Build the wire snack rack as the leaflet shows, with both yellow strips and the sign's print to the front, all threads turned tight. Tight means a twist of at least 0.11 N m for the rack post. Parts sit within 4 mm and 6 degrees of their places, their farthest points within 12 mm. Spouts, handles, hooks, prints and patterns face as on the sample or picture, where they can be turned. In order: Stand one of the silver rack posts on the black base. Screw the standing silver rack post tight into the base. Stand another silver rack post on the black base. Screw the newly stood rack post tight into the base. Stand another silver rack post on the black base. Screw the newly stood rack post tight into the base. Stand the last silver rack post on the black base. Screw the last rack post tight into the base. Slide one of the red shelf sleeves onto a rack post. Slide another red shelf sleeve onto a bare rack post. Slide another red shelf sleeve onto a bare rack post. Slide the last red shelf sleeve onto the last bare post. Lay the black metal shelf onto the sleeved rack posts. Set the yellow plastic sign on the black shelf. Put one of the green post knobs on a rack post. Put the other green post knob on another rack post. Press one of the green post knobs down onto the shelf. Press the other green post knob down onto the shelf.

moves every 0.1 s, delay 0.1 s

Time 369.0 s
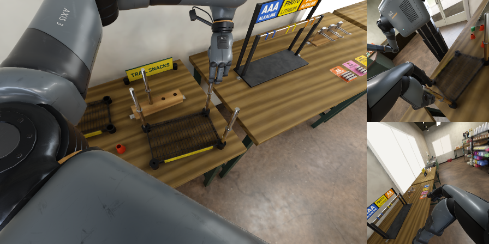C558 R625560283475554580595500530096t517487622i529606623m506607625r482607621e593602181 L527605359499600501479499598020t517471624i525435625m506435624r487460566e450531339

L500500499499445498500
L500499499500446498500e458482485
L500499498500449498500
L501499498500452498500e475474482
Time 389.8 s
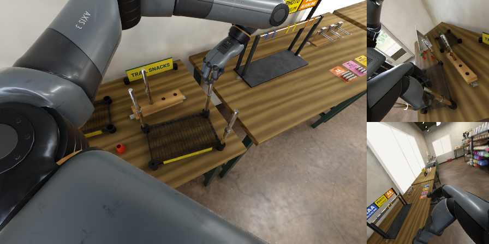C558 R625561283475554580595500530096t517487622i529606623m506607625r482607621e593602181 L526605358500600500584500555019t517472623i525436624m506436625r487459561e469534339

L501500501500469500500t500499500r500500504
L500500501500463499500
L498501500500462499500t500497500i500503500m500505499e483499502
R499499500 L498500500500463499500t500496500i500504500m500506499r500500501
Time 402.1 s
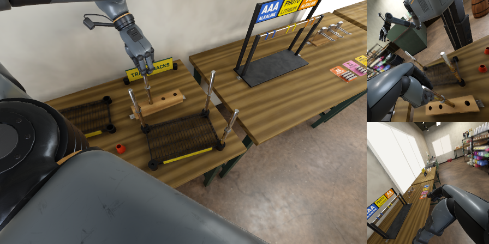C558 R625560283475554580595500530096t517487622i529606623m506607625r482607621e594602181 L466601366500600500430500571006t517466623i524444625m506442624r487459557e406525316

L501468499
L501478499
L500489500
L500496501
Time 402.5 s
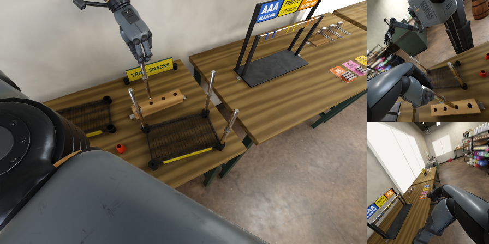C558 R625560283475554580595500530096t517487622i529606623m506607625r482607621e594602182 L466589366500600500430500571006t517466623i524444625m506442624r487458557e404524314

hold
hold
L500500499
B494500500
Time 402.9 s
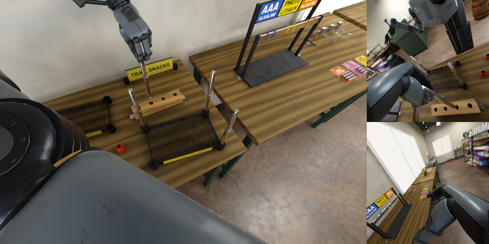C558 R625560283475554580595500530096t517487622i529606623m506607625r482607621e594602181 L466589366500600500430500571006t517466623i524444625m506442624r487458557e404524313

B485500500
B473500500
B463500500
B454500500
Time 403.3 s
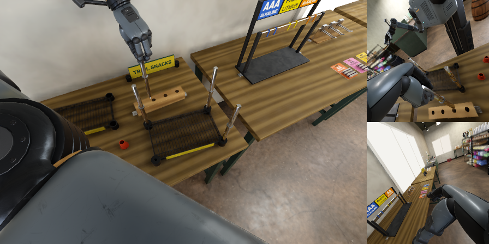C558 R625561283475555580595500530096t517487622i529606623m506607625r482607621e594602182 L466589365500600500430500571006t517466623i524444625m506442624r487458557e404524314

B447500500
B440500500
B436500500
B433500500
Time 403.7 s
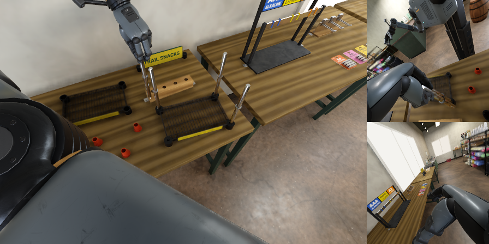C558 R625561283475554580595500530096t517487622i529606623m506607625r482607621e593602181 L466589366500600500430500571006t517466623i524444625m506442624r487458557e404524313

B433500500
B435500501
B438500501
B444500500
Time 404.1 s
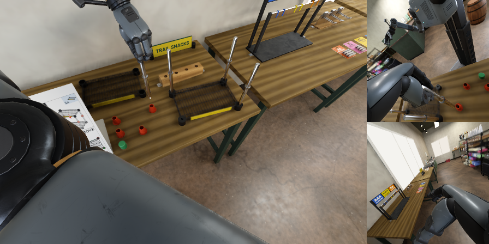C558 R625560284475554580595500530096t517487622i529606623m506607625r482607621e594602182 L466589366500600500430500571006t517466623i524444625m506442624r487458557e404524314

B451500500
B459500500
B468500500
B478500500
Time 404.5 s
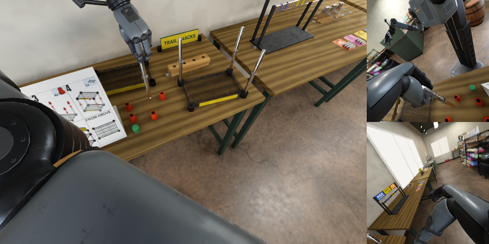C558 R625560284475554580595500530096t517487622i529606623m506607625r482607621e594602182 L466589366500600500430500571006t517466623i524444625m506442624r487458557e405524314

B489500500
hold
hold
hold
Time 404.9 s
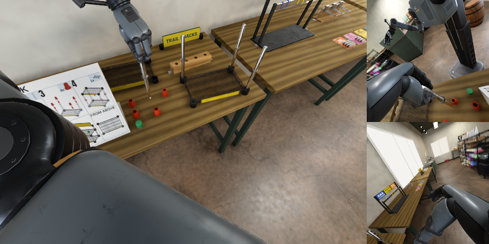C558 R625560283475554580595500530096t517487622i529606623m506607625r482607621e593602181 L466589366500600500430500571006t517466623i524444625m506442624r487458557e404524313

hold
hold
hold
hold
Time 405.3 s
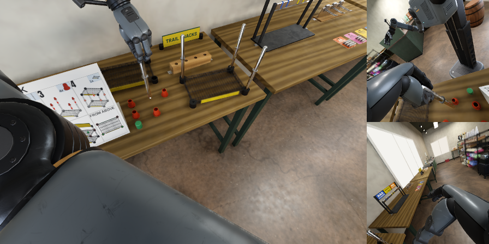C558 R625560284475554580595500530096t517487622i529606623m506607625r482607621e594602182 L466589366500600500430500571006t517466623i524444625m506442624r487458557e404524314

hold
L505497503500493500500
L509494504500484500500
L515490506500475499500
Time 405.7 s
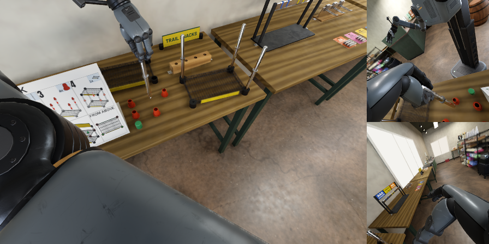C558 R625561283475554580595500530096t517487622i529606623m506607625r482607621e593602181 L468588367499600500422500563006t517466623i524444625m506442624r487458557e403524312

L519487509500468499500
L523485511500463499500
L524485512500462499500
L524485512500461498500
